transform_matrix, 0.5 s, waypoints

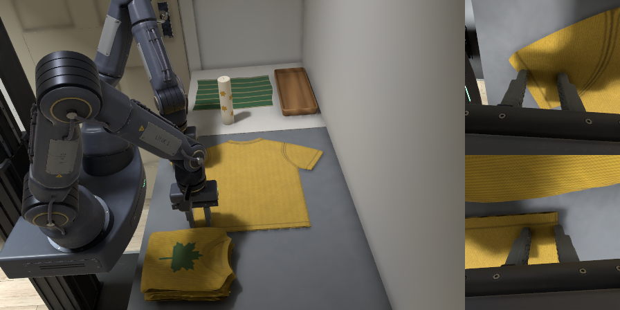R 361 -139 794, 1 0 -100, -100 0 -1, 32. L 296 106 795, 0 0 -100, 100 0 0, 40. Base. Camera 495 -839 1538, -4 79 -61, 100 -1 -8
right matrix: 0.003 -1.000 0.010 0.361 -1.000 -0.003 0.003 -0.139 -0.003 -0.010 -1.000 0.794; gripper: 0.032
left matrix: 0.002 1.000 0.000 0.296 1.000 -0.002 0.001 0.106 0.001 0.000 -1.000 0.795; gripper: 0.040
base: 0.000 0.000 0.000

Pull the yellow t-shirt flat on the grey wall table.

right matrix: 0.004 -1.000 0.003 0.366 -1.000 -0.004 0.002 -0.139 -0.002 -0.003 -1.000 0.792; gripper: 0.018
left matrix: 0.001 1.000 -0.003 0.302 1.000 -0.001 -0.002 0.106 -0.002 -0.003 -1.000 0.793; gripper: 0.020
